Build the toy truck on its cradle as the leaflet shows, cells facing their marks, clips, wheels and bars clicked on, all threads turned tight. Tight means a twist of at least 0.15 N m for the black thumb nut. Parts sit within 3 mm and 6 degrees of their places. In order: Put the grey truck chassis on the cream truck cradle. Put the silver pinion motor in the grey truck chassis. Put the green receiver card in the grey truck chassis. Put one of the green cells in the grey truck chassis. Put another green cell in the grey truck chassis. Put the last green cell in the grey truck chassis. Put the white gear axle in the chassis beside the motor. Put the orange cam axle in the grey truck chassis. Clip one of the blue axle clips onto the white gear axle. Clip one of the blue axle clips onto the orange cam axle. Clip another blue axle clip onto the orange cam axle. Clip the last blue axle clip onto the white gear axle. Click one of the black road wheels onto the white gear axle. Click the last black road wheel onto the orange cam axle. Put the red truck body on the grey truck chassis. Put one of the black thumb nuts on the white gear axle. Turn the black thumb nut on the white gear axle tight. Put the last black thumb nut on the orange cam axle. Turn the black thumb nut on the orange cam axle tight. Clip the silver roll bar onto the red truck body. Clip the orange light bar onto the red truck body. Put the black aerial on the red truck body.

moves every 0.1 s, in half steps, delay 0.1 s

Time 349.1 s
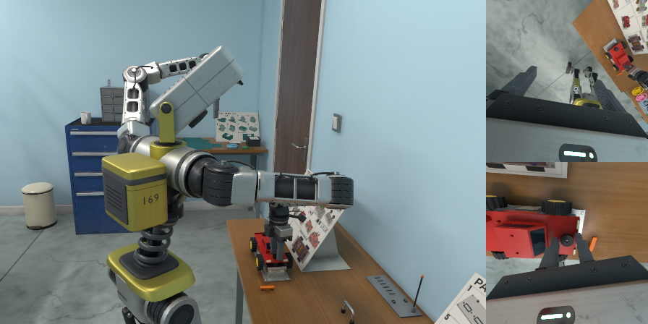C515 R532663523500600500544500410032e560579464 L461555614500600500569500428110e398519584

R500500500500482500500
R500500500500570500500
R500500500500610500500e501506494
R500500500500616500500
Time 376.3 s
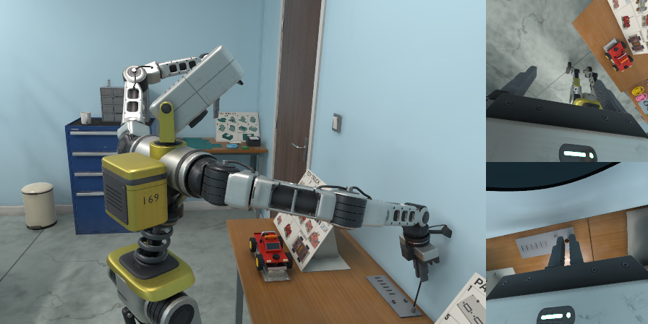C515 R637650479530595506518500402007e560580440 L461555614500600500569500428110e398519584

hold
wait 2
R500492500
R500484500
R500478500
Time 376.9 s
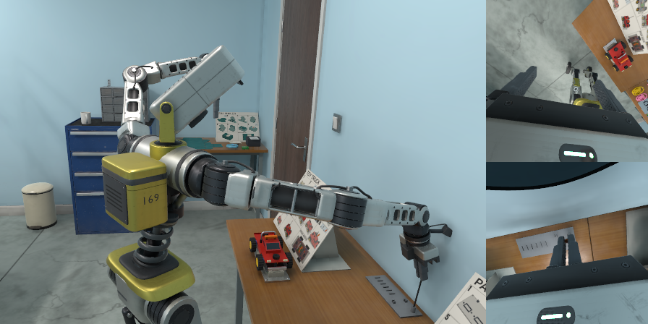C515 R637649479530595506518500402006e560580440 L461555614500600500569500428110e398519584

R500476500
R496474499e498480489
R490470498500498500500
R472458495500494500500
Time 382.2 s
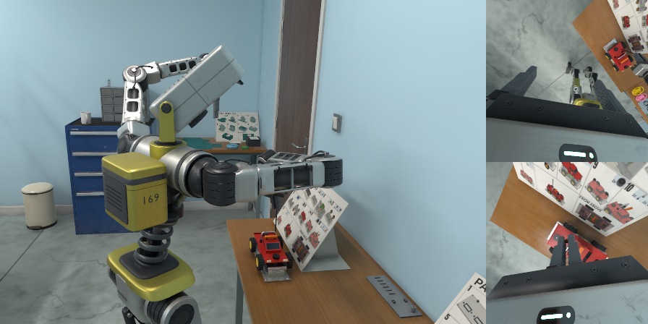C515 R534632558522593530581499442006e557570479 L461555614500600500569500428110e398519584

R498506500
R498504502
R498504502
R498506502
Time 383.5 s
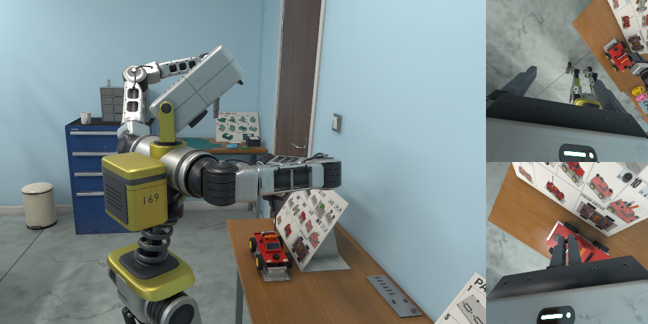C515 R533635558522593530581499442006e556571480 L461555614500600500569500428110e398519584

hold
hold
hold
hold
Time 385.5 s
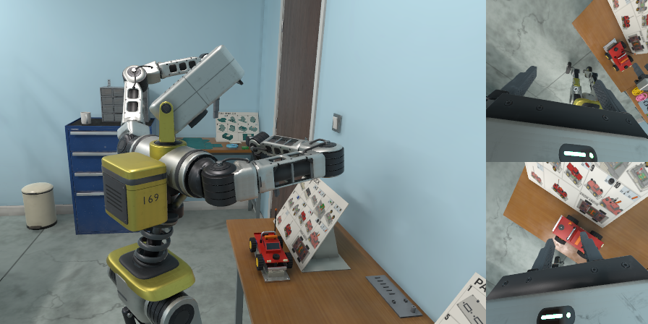C515 R526615553523593530581499442050e556561478 L461555614500600500569500428110e398519584

R498510498
hold
hold
hold
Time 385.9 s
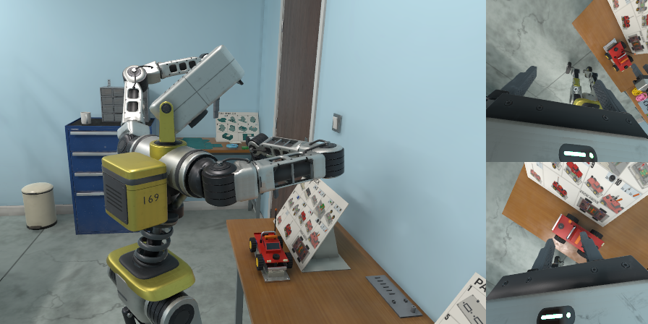C515 R525616552523593530581499442050e556562478 L461555614500600500569500428110e398519584

hold
hold
hold
hold
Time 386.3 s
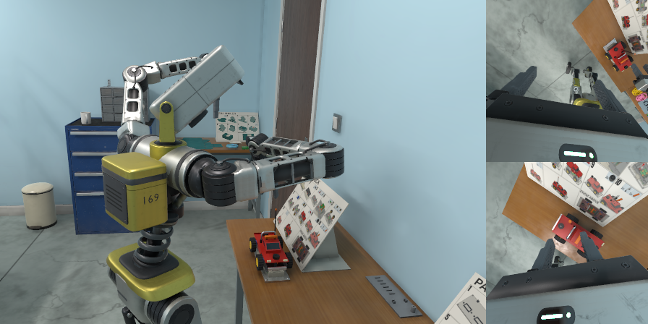C515 R525616552523593530581499442050e556562478 L461555614500600500569500428110e398519584

hold
hold
hold
hold
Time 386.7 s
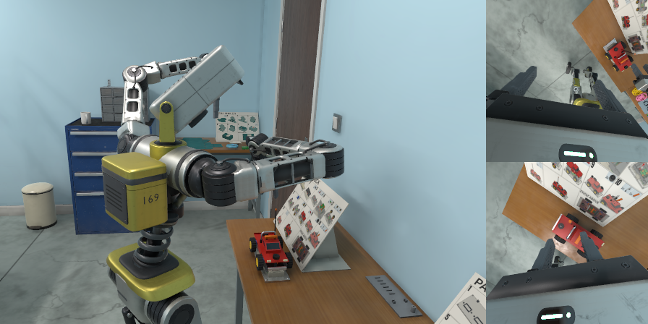C515 R525616552523593530581499442050e556562478 L461555614500600500569500428110e398519584

done
